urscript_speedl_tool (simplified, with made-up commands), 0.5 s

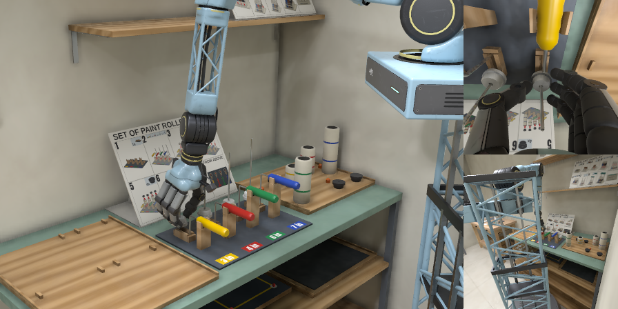R -139 678 1488, -20 97 13, -70 -5 -71, 34, tips 0 -29 176, 30 26 177, 0 29 179, -30 25 177. Base. Camera 750, 0 32 95, 100 -1 0

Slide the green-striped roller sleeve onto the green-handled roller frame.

speedl(in_tool([0.000, 0.000, 0.000, 0.00, 0.00, 0.00]), a=5)
rq_move(156)
set_thumb([0.000, -0.030, 0.001])
set_index([0.000, 0.031, 0.002])
set_middle([0.000, 0.026, 0.001])
set_ring([0.000, 0.031, 0.002])
set_base([0.000, 0.000, 0.000])
